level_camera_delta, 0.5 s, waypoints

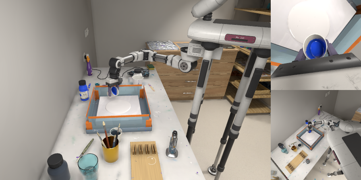R -151 650 1086, -9 99 -11, -67 -14 -73, 57. Base. Camera 797, 1 50 87, 100 -1 0

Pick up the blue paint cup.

R502515497527492533498 B500500500
